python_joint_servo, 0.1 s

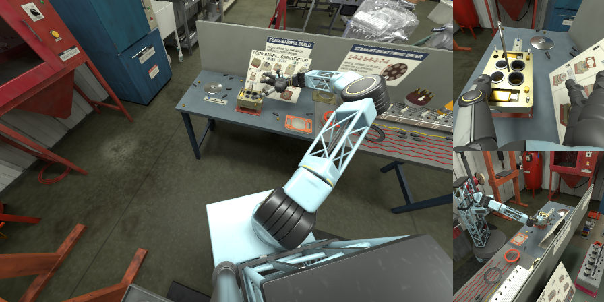R joints 58 69 48 69 22 58 -18, 896 -256 957, 45 76 -46, 87 -50 3, 152, tips 0 -88 178, 30 125 156, 0 88 179, -30 123 159. Torso joints 475. Base. Camera 24 188 1615, 53 -12 -84, -22 -98 0
arm.servo_j([1.005, 1.199, 0.844, 1.197, 0.386, 1.011, -0.316])
arm.gripper.move(0.152)
arm.move_thumb(0.000, -0.088, 0.178)
arm.move_index(0.030, 0.125, 0.156)
arm.move_middle(0.000, 0.088, 0.179)
arm.move_ring(-0.030, 0.123, 0.159)
torso.move(0.475)
base.move(0.000, 0.000, 0.000)

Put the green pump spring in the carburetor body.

arm.servo_j([1.007, 1.197, 0.844, 1.199, 0.386, 1.012, -0.316])
arm.move_thumb(0.000, -0.092, 0.176)
arm.move_index(0.030, 0.126, 0.157)
arm.move_middle(0.000, 0.090, 0.178)
arm.move_ring(-0.030, 0.125, 0.156)
